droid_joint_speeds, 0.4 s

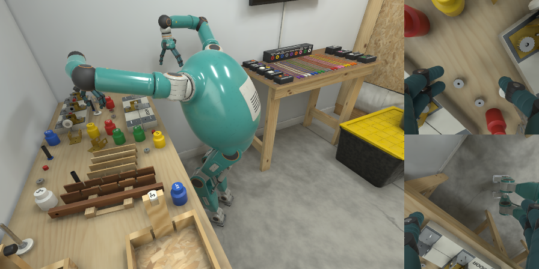R joints 133 85 -72 127 -57 98 75, 355 -200 1061, 0 0 -100, -100 1 0, 126, tips 0 -75 146, 12 74 147, -12 74 147. L joints 123 73 -88 87 -73 90 46, 560 269 977, 0 0 -100, 99 11 0, 73, tips 0 46 145, 12 -45 147, -12 -44 147. Torso joints 400. Base. Camera -387 948 1443, 36 -73 -57, -92 -40 -7

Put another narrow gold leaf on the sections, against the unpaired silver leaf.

[0.00, 0.00, 0.00, 0.00, 0.00, 0.00, 0.00, 0.00, 0.000, 0.000, 0.000, 0.000, 0.000, 0.000, 0.000, 0.000, 0.000, -0.07, 0.30, -0.13, -0.39, -0.01, 0.01, -0.10, 0.42, 0.000, 0.000, 0.000, 0.000, 0.000, 0.000, 0.000, 0.000, 0.000, -0.001, 0.000, 0.000, 0.000]
